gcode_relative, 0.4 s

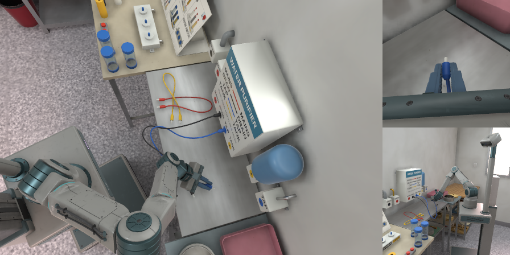R 524 -277 64, 49 -66 -56, -81 -59 -1, 13. Base. Camera 336 -258 1033, 26 23 -94, 84 -53 10

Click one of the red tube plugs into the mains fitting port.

G91 G1 X-38.4 Y-16.0 Z1.3 A0.4 B0.1 C-16.0 S0.0
